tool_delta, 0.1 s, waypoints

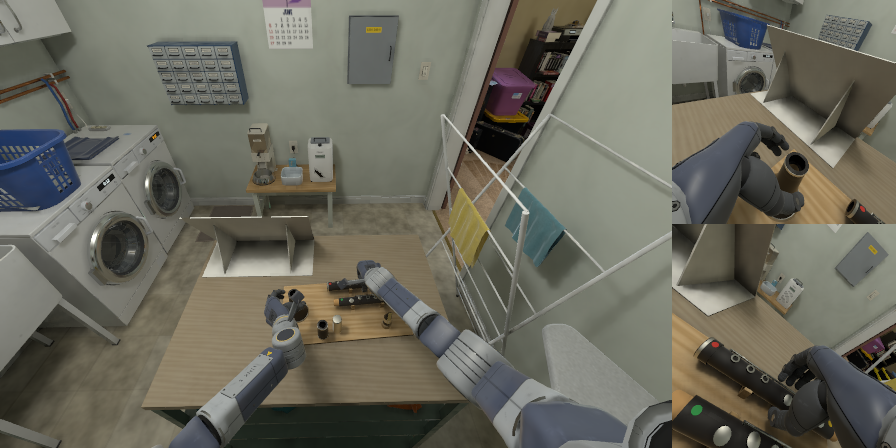R 94 789 564, -2 99 14, -10 -14 98, 38, tips 15 19 124, 21 71 125, 4 73 125, -12 74 122, -27 79 109. L -139 733 459, 32 64 70, 91 0 -42, 60, tips 15 -8 125, 24 -84 126, 6 -83 125, -10 -40 66, -21 -39 60. Base. Head -5 42. Camera 835, 0 67 74, 100 0 0

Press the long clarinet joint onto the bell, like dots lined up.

R500498508500500500487t500506500i500493500m500492500r500492500l500492500 L499501511500500500487t500494500i500508500m500508500r500500500l500499499 B500500500 E503501
